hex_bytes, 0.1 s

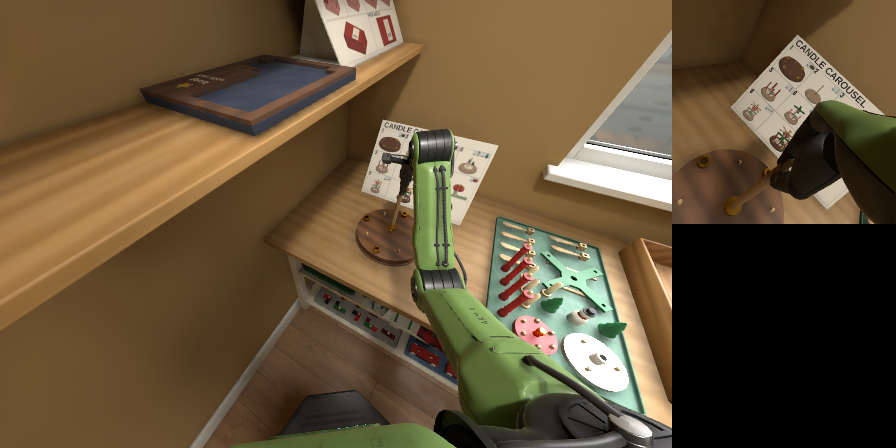R 196 414 524, 0 100 4, 22 -4 98, 1, tips 16 36 124, 16 59 126, 7 45 64, -10 43 57. Base. Camera 642, 0 73 68, 100 0 0

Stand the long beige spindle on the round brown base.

80580F8137E881C822FFF800800800800800800800800800800800800800800800
